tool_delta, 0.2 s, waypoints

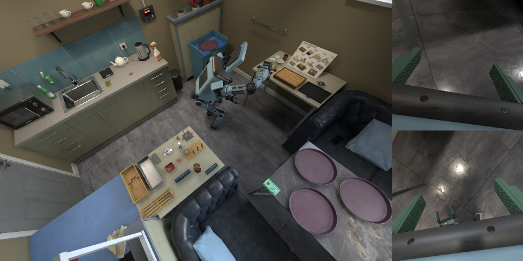R 707 1229 1335, 29 96 -3, -7 -1 -100, 110. L 494 1799 1540, 81 58 12, 15 0 -99, 110. Base. Camera 2222, -9 86 50, 99 10 0

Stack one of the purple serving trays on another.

R500501501500500500500 L500500500500500500500 B530478452
